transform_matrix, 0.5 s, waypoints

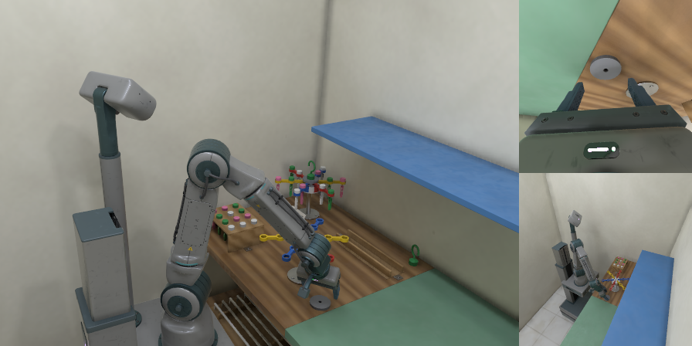R 437 -87 52, 38 28 -88, -62 79 -1, 78. Base. Camera -287 -1035 934, 43 81 -40, 89 -46 3
matrix: -0.693 -0.615 0.376 0.437 -0.547 0.788 0.282 -0.087 -0.470 -0.011 -0.883 0.052; gripper: 0.078
base: 0.000 0.000 0.000

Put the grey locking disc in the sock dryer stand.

matrix: -0.694 -0.613 0.378 0.438 -0.543 0.790 0.284 -0.086 -0.473 -0.008 -0.881 0.045
